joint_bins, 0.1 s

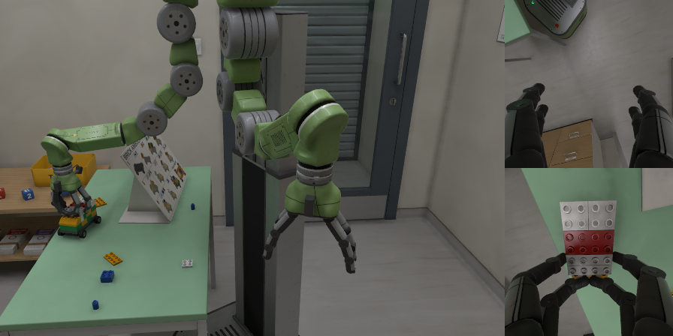R joints 23 -6 37 54 147 102 -11, 443 -360 806, -1 -2 -100, -72 69 0, 61, tips 19 -37 146, 18 40 147, -18 7 140, -18 -7 140. L joints 75 -28 85 61 73 -163 -51, 179 554 1066, 0 0 -100, -65 76 0, 126, tips 18 74 147, 18 -74 147, -18 -74 147, -18 74 147. Torso joints 830. Base. Camera 611 1027 1507, -50 -77 -40, -84 55 0

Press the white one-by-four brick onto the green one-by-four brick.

128 128 128 128 128 129 128 132 128 126 128 128 130 128 128 131 129 128 125 129 128 128 128 128 128 128 128 255 128 128 128 128 128 128 128 128 128 128 128 128 128 128 128 128
